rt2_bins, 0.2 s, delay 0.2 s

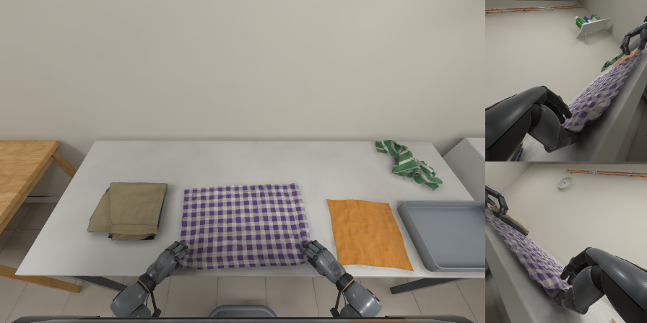R 347 -245 832, 56 38 -74, 60 42 68, 24, tips 17 27 123, 25 67 125, 6 67 124, -14 66 121. L 343 222 831, 54 -38 -75, -61 44 -66, 23, tips 17 -27 124, 25 -66 124, 6 -66 125, -14 -66 121. Base. Head 0 52. Camera 125 0 1684, 62 0 -78, 0 -100 0

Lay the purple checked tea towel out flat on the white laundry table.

0 124 123 128 128 128 128 192 128 128 128 128 128 128 128 128 128 128 128 128 124 133 128 128 128 128 194 128 128 128 128 128 128 128 128 128 128 128 128 128 128 128 128 128
